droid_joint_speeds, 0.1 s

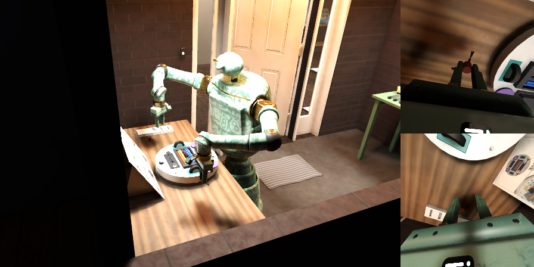R joints 119 56 -106 119 -113 101 -82, 445 -245 181, 0 0 -100, 93 37 0, 38. L joints 104 52 -98 100 122 -101 64, 517 274 129, 0 0 -100, -27 -96 0, 21. Torso joints 259. Base. Camera 1245 1179 1022, -54 -69 -49, -80 60 3

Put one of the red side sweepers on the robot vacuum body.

[0.00, -0.01, 0.00, 0.00, 0.00, 0.01, 0.01, 0.66, 0.20, -0.69, -0.11, -0.26, 0.19, 0.08, 1.12, 1.00, 0.000, 0.000, 0.000, 0.00]
